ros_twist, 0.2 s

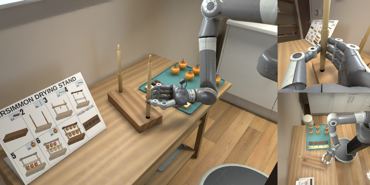R 483 377 964, 54 84 0, 84 -54 1, 16, tips 0 -21 176, 30 19 178, 0 19 178, -30 18 178. Camera -125 995 1622, 61 -54 -58, -66 -75 1

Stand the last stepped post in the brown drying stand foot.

twist: {linear: {x: 0.001, y: 0.002, z: -0.035}, angular: {x: 0.00, y: 0.00, z: 0.00}}
gripper: {position: 0.001}
thumb: {thumb_x: 0.000, thumb_y: 0.000, thumb_z: 0.000}
index: {index_x: 0.000, index_y: 0.000, index_z: 0.000}
middle: {middle_x: 0.000, middle_y: 0.000, middle_z: 0.000}
ring: {ring_x: 0.000, ring_y: 0.000, ring_z: 0.000}
